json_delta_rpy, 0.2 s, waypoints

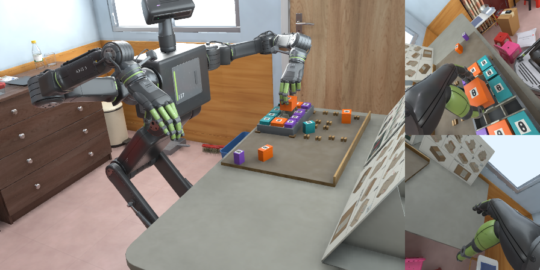R 377 -441 251, 0 0 -100, 100 0 0, 96, tips 15 -12 123, 21 106 124, 4 106 125, -13 107 122, -28 104 102. L 398 243 110, 0 0 -100, -11 99 0, 60, tips 16 -9 124, 24 -84 125, 7 -84 125, -10 -43 56, -22 -42 51. Camera 1075 -1122 658, -58 70 -41, 79 60 -10

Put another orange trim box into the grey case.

{"right": {"position": {"x": 0.6, "y": 0.0, "z": -0.4}, "rotation": {"roll": 0.0, "pitch": 0.0, "yaw": -0.3}}, "left": {"position": {"x": -0.5, "y": -0.3, "z": -6.7}, "grip": 0.48, "thumb": {"thumb_x": 0.0, "thumb_y": -9.1, "thumb_z": -0.5}, "index": {"index_x": -0.2, "index_y": 3.5, "index_z": -0.1}, "middle": {"middle_x": -0.1, "middle_y": 5.5, "middle_z": -0.8}, "ring": {"ring_x": -0.1, "ring_y": -0.3, "ring_z": -0.2}, "little": {"little_x": 0.4, "little_y": 0.0, "little_z": 0.0}}}
